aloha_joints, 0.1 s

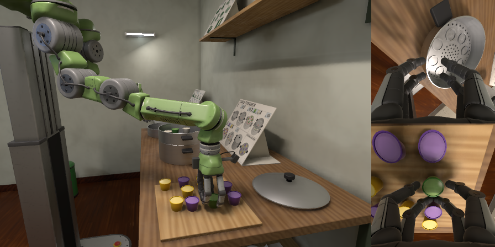R joints 31 23 43 18 148 102 -154, 540 -474 879, 0 0 -100, 2 -100 0, 50, tips 18 -33 147, 18 33 147, -18 8 147, -18 -8 147. L joints 60 -4 53 55 158 131 -133, 390 528 943, 35 -22 -91, 77 -48 41, 29, tips 18 23 146, 18 -23 146, -18 -23 146, -18 23 147. Torso joints 799. Base. Camera 364 -1035 1242, 18 96 -21, 98 -19 -2
[1.053, -0.066, 0.917, 0.966, 2.757, 2.279, -2.326, 0.23, 0.018, 0.023, 0.146, 0.018, -0.023, 0.146, -0.018, -0.023, 0.146, -0.018, 0.023, 0.147, 0.544, 0.406, 0.756, 0.315, 2.587, 1.781, -2.691, 0.40, 0.018, -0.033, 0.147, 0.018, 0.033, 0.147, -0.018, 0.008, 0.147, -0.018, -0.008, 0.147, 0.799, 0.000, 0.000, 0.000]

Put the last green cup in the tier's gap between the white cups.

[1.053, -0.066, 0.917, 0.966, 2.757, 2.279, -2.326, 0.23, 0.018, 0.023, 0.146, 0.018, -0.022, 0.146, -0.018, -0.023, 0.146, -0.018, 0.023, 0.146, 0.542, 0.406, 0.756, 0.315, 2.587, 1.781, -2.691, 0.37, 0.018, -0.029, 0.147, 0.018, 0.029, 0.147, -0.018, 0.008, 0.147, -0.018, -0.008, 0.147, 0.799, 0.000, 0.000, 0.000]
